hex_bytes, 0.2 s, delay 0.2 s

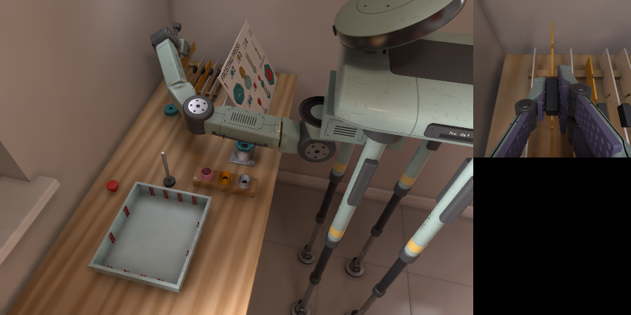R -214 773 1306, 18 64 75, 97 0 -24, 11. Base. Camera 910, 0 74 67, 100 0 0

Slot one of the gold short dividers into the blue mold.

81083564689D7FF780FFB800800800
